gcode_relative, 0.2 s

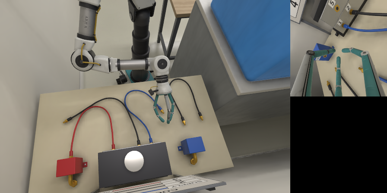R 608 -131 946, 79 -18 -59, -57 13 -81, 26, tips 0 -19 199, 17 10 199, -17 10 199. Base. Camera 731 -354 1716, -35 21 -91, 42 90 5

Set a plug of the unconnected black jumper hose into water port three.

G91 G1 X-7.7 Y46.3 Z-0.9 A0.9 B3.5 C1.3 S26.5
